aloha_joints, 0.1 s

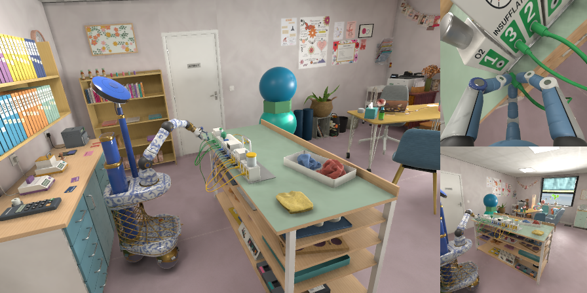R joints -22 41 37 75 105 -63 68, 631 346 912, 73 -13 -67, -68 -27 -68, 11, tips 0 -12 145, 13 6 145, -13 6 145. Torso joints 353. Base. Camera 282 -1806 1660, 20 91 -36, 97 -24 -8
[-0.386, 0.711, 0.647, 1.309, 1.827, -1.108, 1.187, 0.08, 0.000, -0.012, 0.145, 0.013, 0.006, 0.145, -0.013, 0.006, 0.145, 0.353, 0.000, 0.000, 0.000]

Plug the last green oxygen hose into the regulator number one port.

[-0.386, 0.712, 0.647, 1.308, 1.829, -1.108, 1.186, 0.00, 0.000, -0.012, 0.145, 0.003, 0.004, 0.140, -0.004, 0.004, 0.141, 0.353, 0.000, 0.000, 0.000]
